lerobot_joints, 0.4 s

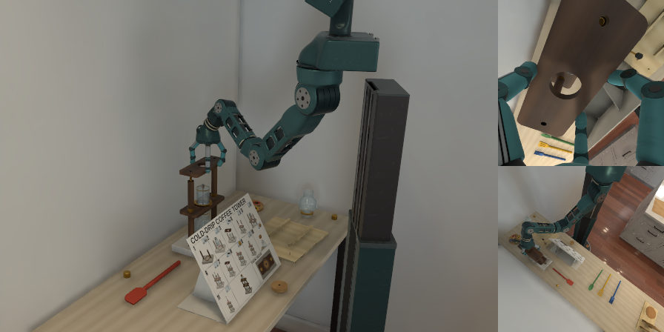R joints 53 37 84 17 -85 158, 432 -408 342, 0 0 -100, -90 44 0, 94, tips 0 -70 152, 41 24 152, -41 24 152. Torso joints 826. Base. Camera 244 1584 1094, 2 -94 -35, -100 -3 3
{"j1.pos": 52.5, "j2.pos": 36.8, "j3.pos": 84.4, "j4.pos": 16.6, "j5.pos": -84.7, "j6.pos": 157.6, "grip.pos": 63, "thumb_x.pos": 0.0, "thumb_y.pos": -70.2, "thumb_z.pos": 151.7, "index_x.pos": 41.4, "index_y.pos": 23.9, "index_z.pos": 151.6, "middle_x.pos": -41.0, "middle_y.pos": 23.7, "middle_z.pos": 151.6, "t1.pos": 826.3, "forward.pos": 0.0, "left.pos": 0.0, "turn_left.pos": 0.0}

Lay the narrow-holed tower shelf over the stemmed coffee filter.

{"j1.pos": 52.5, "j2.pos": 35.9, "j3.pos": 82.9, "j4.pos": 16.7, "j5.pos": -82.4, "j6.pos": 156.9, "grip.pos": 53, "thumb_x.pos": 0.0, "thumb_y.pos": -38.2, "thumb_z.pos": 151.6, "index_x.pos": 33.4, "index_y.pos": 4.9, "index_z.pos": 148.6, "middle_x.pos": -34.2, "middle_y.pos": 5.0, "middle_z.pos": 148.9, "t1.pos": 826.3, "forward.pos": -0.1, "left.pos": 0.0, "turn_left.pos": 0.0}
